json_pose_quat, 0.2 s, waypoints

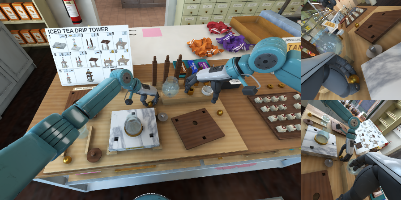R 471 -228 942, 0 0 -100, 64 77 -1, 88, tips 15 -4 124, 24 99 125, 6 99 125. L 568 -45 786, 0 -3 -100, -26 96 -3, 19, tips 15 -29 124, 24 -64 125, 7 -64 124. Base. Camera 159 -7 1319, 63 -6 -78, -10 -100 0
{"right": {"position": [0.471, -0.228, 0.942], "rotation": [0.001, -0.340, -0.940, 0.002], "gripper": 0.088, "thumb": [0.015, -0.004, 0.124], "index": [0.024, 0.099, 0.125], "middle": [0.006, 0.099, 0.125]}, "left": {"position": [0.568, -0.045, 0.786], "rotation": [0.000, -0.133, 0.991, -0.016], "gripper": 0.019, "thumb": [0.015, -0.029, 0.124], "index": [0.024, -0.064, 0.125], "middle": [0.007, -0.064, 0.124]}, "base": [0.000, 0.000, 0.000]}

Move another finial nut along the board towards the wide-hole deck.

{"right": {"rotation": [0.000, -0.340, -0.940, 0.002]}, "left": {"position": [0.568, -0.044, 0.798], "gripper": 0.005, "thumb": [0.016, -0.040, 0.121], "index": [0.023, -0.058, 0.123], "middle": [0.006, -0.059, 0.123]}}
